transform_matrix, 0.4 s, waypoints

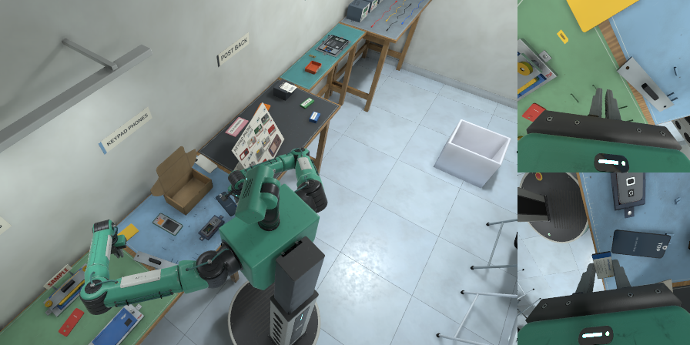R 418 -104 119, 0 -1 -100, 96 27 0, 34. L 553 518 108, -13 6 -99, -43 -91 0, 7. Base. Camera -413 391 1622, 49 -37 -79, -62 -78 -2
right matrix: -0.265 0.964 0.003 0.418 0.964 0.265 -0.011 -0.104 -0.011 -0.001 -1.000 0.119; gripper: 0.034
left matrix: 0.895 -0.425 -0.132 0.553 -0.420 -0.905 0.064 0.518 -0.147 -0.002 -0.989 0.108; gripper: 0.007
base: 0.000 0.000 0.000

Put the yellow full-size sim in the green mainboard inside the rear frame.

right matrix: -0.265 0.964 0.002 0.418 0.964 0.265 -0.010 -0.104 -0.010 0.000 -1.000 0.119; gripper: 0.032
left matrix: 0.446 -0.892 -0.067 0.636 -0.883 -0.451 0.133 0.578 -0.149 0.000 -0.989 0.073; gripper: 0.008
